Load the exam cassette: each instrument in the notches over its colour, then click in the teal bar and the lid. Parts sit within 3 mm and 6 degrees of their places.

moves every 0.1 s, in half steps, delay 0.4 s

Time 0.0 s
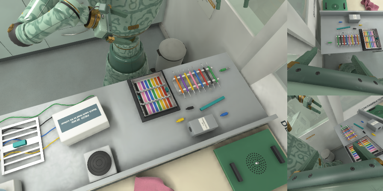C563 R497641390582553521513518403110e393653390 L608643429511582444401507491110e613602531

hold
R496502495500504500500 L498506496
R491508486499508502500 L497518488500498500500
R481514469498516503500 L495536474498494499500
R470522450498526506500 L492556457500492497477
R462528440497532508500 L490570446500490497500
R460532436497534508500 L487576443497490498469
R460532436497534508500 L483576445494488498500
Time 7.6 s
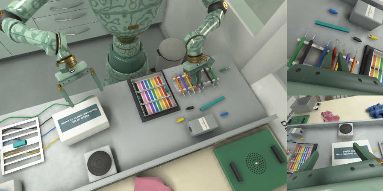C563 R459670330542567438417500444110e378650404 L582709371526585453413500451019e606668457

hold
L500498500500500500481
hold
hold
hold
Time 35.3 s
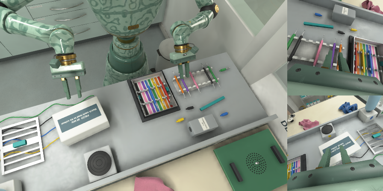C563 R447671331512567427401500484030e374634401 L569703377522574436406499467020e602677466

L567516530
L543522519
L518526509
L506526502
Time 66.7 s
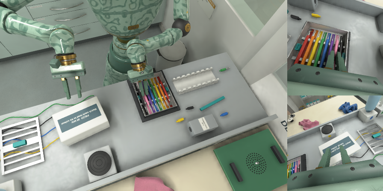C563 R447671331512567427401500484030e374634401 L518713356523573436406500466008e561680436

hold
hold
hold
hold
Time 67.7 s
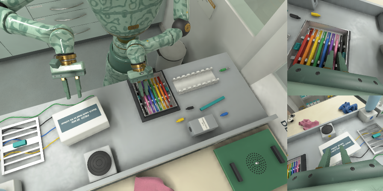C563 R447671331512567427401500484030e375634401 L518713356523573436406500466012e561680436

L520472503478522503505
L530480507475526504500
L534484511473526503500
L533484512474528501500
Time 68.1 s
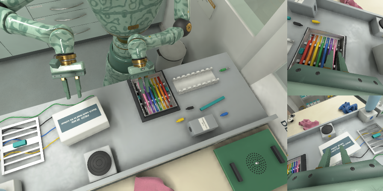C563 R447671331512567427401500484030e375634401 L518704355521572434405499468012e562679435

L535486513476528499500
L538486513476528499500
L539486514476528499500
L542486517477528498500
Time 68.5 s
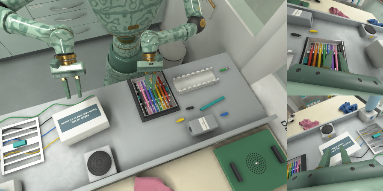C563 R447671331512567427401500484030e374634401 L524699356507559420401493486017e580677440

L544488515476528495506
L545488516476528495500
L547488517478530493500
L551488518480530490500
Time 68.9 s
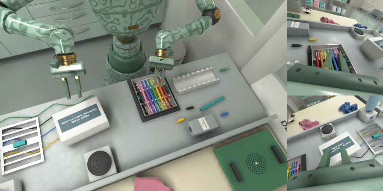C563 R447671331512567427401500484030e374634401 L532696359489543411401493509017e598671448

L554490518481530489500
L559492518484532488500
L561492518486532485500
L565494516491530481500
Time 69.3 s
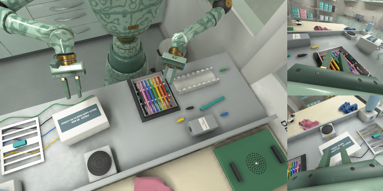C563 R447671331512567427401500484030e374634401 L543693363469527409406503533023e611664459

L566498514497530480500
L566502512503530480500
L564504510508528479500
L560504507515526479500
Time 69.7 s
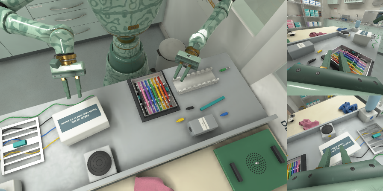C563 R447671331512567427401500484030e374634401 L555692367453522414415515550023e618659471

L555510503521524481500
L548514496526522482500
L543518492528518483500
L537522487529516484500
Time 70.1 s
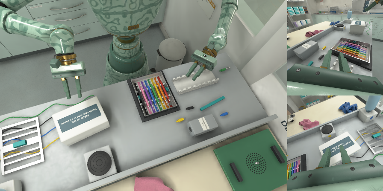C563 R447671331512567427401500484030e374634401 L571692370439534428433527569023e621655477

L532524484532514487500
L524526481533512489500
L518528479530510490500
L510522483522508494500
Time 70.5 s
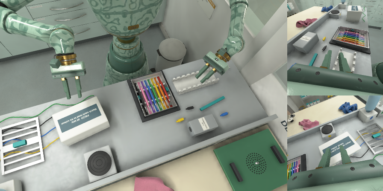C563 R447671331512567427401500484030e375634401 L580695369435551444446521582023e623647469

L505514486514504495500
hold
L498502499503500500500
hold
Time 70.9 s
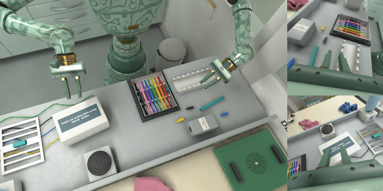C563 R447671331512567427401500484030e375634401 L587701364435568466456504590023e618644454

hold
hold
B503502501
B508504503
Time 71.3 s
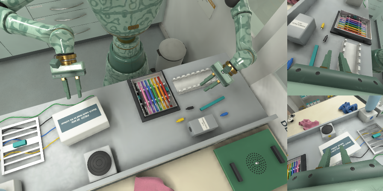C563 R447671331512567427401500484030e375634401 L587703363436570470457499590023e616643449

B513507505
B518509506
B522511507
B524513508
B524513509
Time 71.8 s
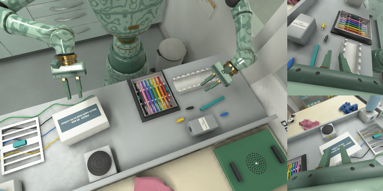C563 R448671330512567427401500484030e376634400 L588702363436571469457500590023e617643448

B523513509
B521511508
B518510506
B514507504
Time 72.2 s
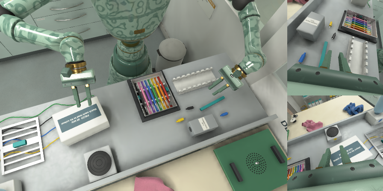C563 R459671322514567427402500482030e385634391 L598703357437571468455500589023e625643444

B509505503
hold
hold
hold
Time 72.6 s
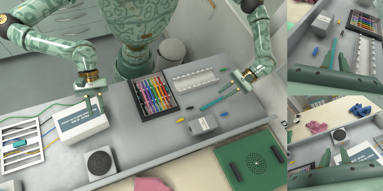C563 R471671314515567427402500480030e395634381 L609703353437570467453499588023e633643440

hold
hold
hold
hold
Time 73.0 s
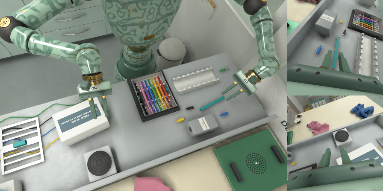C563 R473671312516567427402500479030e397634379 L611703352437570466452500588023e636643439

L497500500
L488508498
L477518494
L458530488
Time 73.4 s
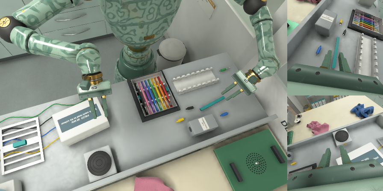C563 R473671312516567427402500479030e397634379 L611703352438570466452500588023e635643439

L447540485
L462542489
L484538494
L496530499498500499500
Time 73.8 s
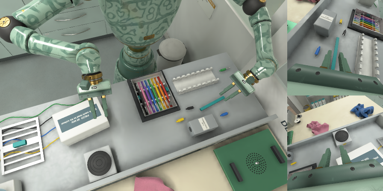C563 R473671312516567427402500479030e397634379 L610704351438571466452500588023e635645438

L499524502
L500512500
hold
hold
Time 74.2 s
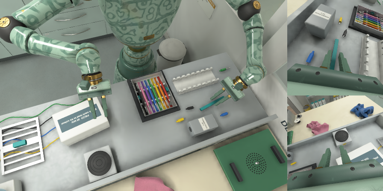C563 R473671312516567427402500479030e397634379 L601714349437571467452500588023e631650435

hold
hold
L499498502500500500477
hold
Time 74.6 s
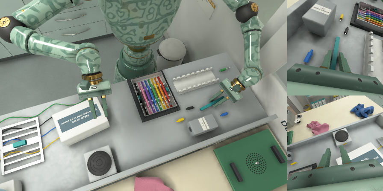C563 R473671312516567427402500479030e397634379 L601717349438571466452500588023e629651434

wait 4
L500484500
L496468502
L472452505
L443444510500502500500
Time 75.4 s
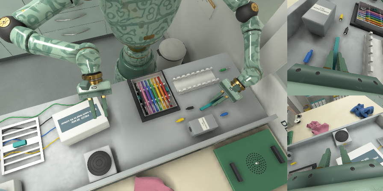C563 R473671312516567427402500479030e397634379 L601717349438571466452500588013e630651434

L419450513500504500500
L406464516502506501500
L399476515502506501500
L398484514500506500500
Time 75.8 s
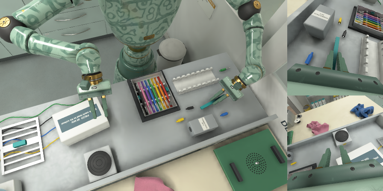C563 R473671312516567427402500479030e397634379 L599711349438571466452500588013e632648436

L398490517500506500500
L398494517501506498500
L398498517501506498500
L399502515500506500500
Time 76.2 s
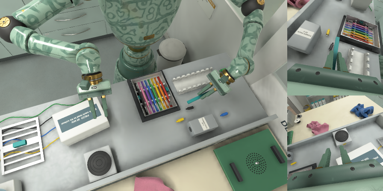C563 R473671312516567427402500479030e397634379 L582703351437571468455500589013e633645436

L399506515500504500500e466502459
L399512515500504500500
L405516515500506500500
L418520515
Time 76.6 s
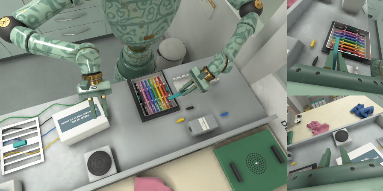C563 R473671312516567427402500479030e397634379 L560702354437572471459500591013e629645429

L443516510501502498500
L464510506500502500500
L485506503
hold
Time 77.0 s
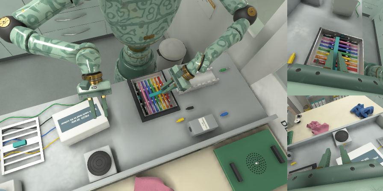C563 R473671312516567427402500479030e397634379 L536704357436572474463500593013e621647421

hold
hold
hold
hold
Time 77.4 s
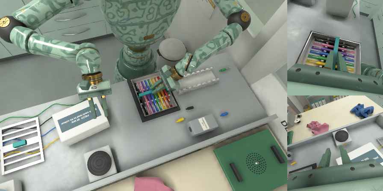C563 R473671312516567427402500479030e397634379 L527707359436573475464500593013e615649417

hold
L500504500
L501510498501498498500
L503512500
L502510501
L500510500498500499500
L500508500
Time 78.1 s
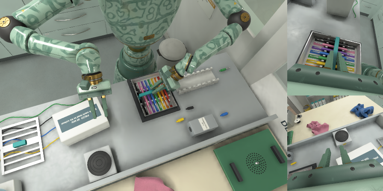C563 R473671312516567427402500479030e397634379 L527708359436573475464500593013e615649417

L500504500500502500500
L499502502500506500500
L499502502501508498500
L499502502501506498500
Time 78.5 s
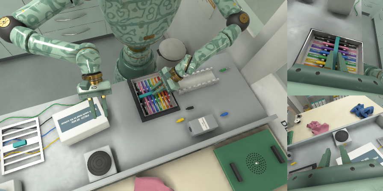C563 R473671312516567427402500479030e397634379 L527710358437573475463500593013e615650417

L497500500
L496500499499502502500
L497500500
L499502502499500504500
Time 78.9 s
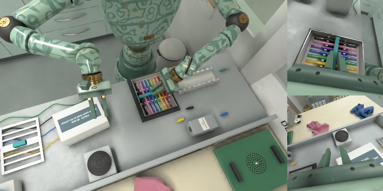C563 R473671312516567427402500479030e397634379 L527711358436573477467500594013e614651417

L499502502499498504500
L500500500499496502500
L500498500500494500500
L502498501500492500500
